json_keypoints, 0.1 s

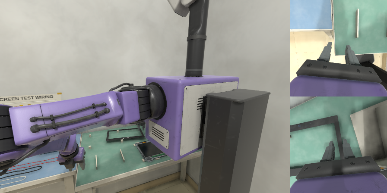R 611 -105 45, 34 -14 -93, -35 -94 2, 29. L 364 400 75, 39 -16 -91, -38 -93 0, 44. Base. Camera -275 425 538, 82 -53 -21, -54 -84 1
{"right": {"points": [570.1, -87.2, 156.8, 619.7, -81.7, 45.0, 602.6, -127.4, 45.8]}, "left": {"points": [316.9, 419.1, 183.4, 351.5, 369.9, 74.7, 375.8, 429.4, 74.6]}, "base": [0.0, 0.0, 0.000]}

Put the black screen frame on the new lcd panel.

{"right": {"points": [570.1, -92.3, 154.0, 621.7, -82.1, 42.6, 602.5, -134.1, 42.7]}, "left": {"points": [316.8, 419.0, 183.5, 351.5, 369.8, 74.8, 375.8, 429.3, 74.6]}, "base": [-0.1, 0.0, 0.000]}
